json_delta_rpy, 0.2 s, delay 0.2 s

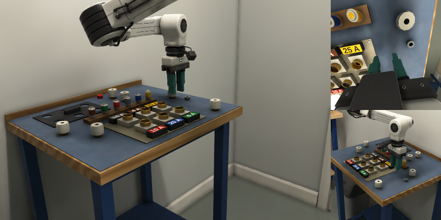R 529 -293 62, 0 0 -100, -53 -85 0, 34. Base. Camera 334 826 373, 20 -93 -32, -98 -20 -3

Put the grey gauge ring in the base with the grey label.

{"arm": {"position": {"x": -9.7, "y": -23.7, "z": -3.3}}}
